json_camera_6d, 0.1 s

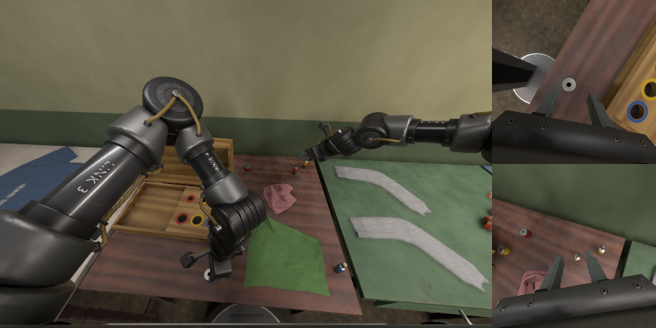R 259 -40 722, -32 16 93, 87 -35 35, 40. L -101 301 490, -32 72 61, -24 -69 69, 52. Base. Head 0 45. Camera 632, 0 -71 -71
{"right": {"position": [0.259, -0.040, 0.722], "rotation": [-0.385, -0.923, 0.027, 0.867, -0.351, 0.354], "gripper": 0.040}, "left": {"position": [-0.101, 0.301, 0.490], "rotation": [-0.916, -0.076, -0.393, -0.237, -0.688, 0.686], "gripper": 0.052}, "base": [0.000, 0.000, 0.000], "head": [-0.001, 0.784]}

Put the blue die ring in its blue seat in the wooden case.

{"right": {"position": [0.259, -0.040, 0.723], "rotation": [-0.383, -0.923, 0.022, 0.866, -0.351, 0.355], "gripper": 0.040}, "left": {"position": [-0.092, 0.315, 0.491], "rotation": [-0.910, -0.068, -0.409, -0.255, -0.685, 0.682], "gripper": 0.052}, "base": [0.000, 0.000, 0.000], "head": [0.002, 0.785]}
